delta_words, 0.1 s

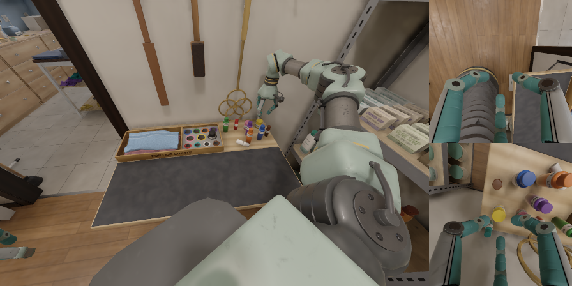R 256 430 648, 0 100 0, -99 0 15, 44, tips 0 -30 147, 26 15 146, -26 15 147. L -457 401 41, -11 98 14, -58 -18 80, 48, tips 0 32 147, 27 -16 147, -28 -16 147. Base. Head -36 46. Camera 546, 0 72 69, 100 0 0

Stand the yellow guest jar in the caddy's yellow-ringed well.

R down 21 away 9 cw 4 open 1t500500500i500500500m500500500 L right 0 tipaway 0 open 1t500500500i500500500m501501500 B500500500
